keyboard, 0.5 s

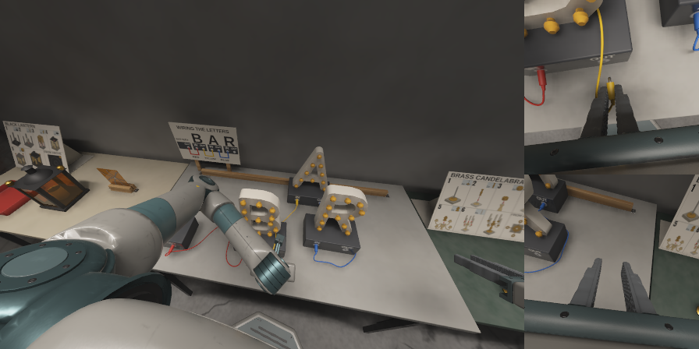R 581 522 178, 5 71 71, 100 -2 -5, 33. L 40 709 220, 6 94 34, 99 -2 -14, 12. Base. Camera 781, 0 71 71, 100 0 0

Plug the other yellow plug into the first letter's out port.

L> f5 w4 x12
